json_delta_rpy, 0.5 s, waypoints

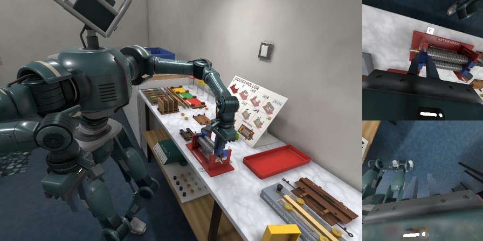R 270 -346 174, 0 1 -100, 26 -96 -1, 25. L 514 120 113, -4 4 -100, -76 65 6, 18. Base. Camera 623 -551 597, -34 81 -48, 91 41 4

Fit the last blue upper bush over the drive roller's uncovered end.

{"right": {"position": {"x": -0.1, "y": -0.1, "z": 0.1}}, "left": {"position": {"x": 0.0, "y": 0.1, "z": -16.4}, "rotation": {"roll": -0.1, "pitch": 0.0, "yaw": 0.0}, "grip": 0.00}, "base": {"forward": 0.0, "left": -0.1, "turn_left": 0.0}}
